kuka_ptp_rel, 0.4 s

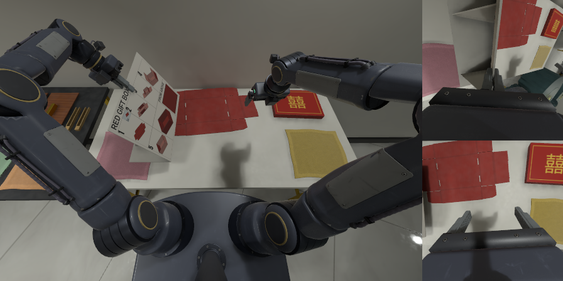R joints -9 15 1 106 -30 43 19, 495 -194 293, 37 4 -93, 10 -99 0, 100. L joints 20 34 4 62 7 87 -16, 537 320 319, 0 -49 -87, 1 -87 49, 3. Torso joints 558. Base. Head 0 60. Camera 40 1 775, 50 0 -87, 0 -100 0

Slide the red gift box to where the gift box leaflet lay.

R: PTP_REL {A1 -4.37, A2 13.39, A3 -1.59, A4 -6.89, A5 -4.00, A6 -4.40, A7 8.15}
L: PTP_REL {A1 0.01, A2 -0.07, A3 0.00, A4 0.09, A5 0.01, A6 -0.03, A7 -0.02}
L: GRIP(3.4)
